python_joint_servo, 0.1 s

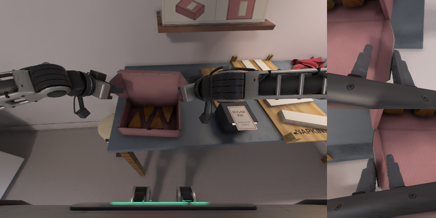R joints 82 45 -97 130 34 -68 76, 446 -82 161, 66 26 -71, -36 93 0, 19. L joints 71 68 -84 128 47 -49 44, 461 181 160, 62 -34 -71, 48 88 0, 33. Torso joints 404. Base. Head 0 53. Camera 114 0 489, 60 0 -80, 0 -100 0
right.servo_j([1.433, 0.791, -1.701, 2.277, 0.586, -1.184, 1.330])
right.gripper.move(0.019)
left.servo_j([1.234, 1.189, -1.469, 2.240, 0.815, -0.849, 0.777])
left.gripper.move(0.033)
torso.move(0.404)
base.move(0.000, 0.000, 0.000)
head.move(-0.001, 0.926)

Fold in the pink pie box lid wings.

right.servo_j([1.434, 0.790, -1.700, 2.278, 0.587, -1.185, 1.331])
right.gripper.move(0.042)
left.servo_j([1.233, 1.188, -1.470, 2.240, 0.815, -0.849, 0.777])
left.gripper.move(0.045)
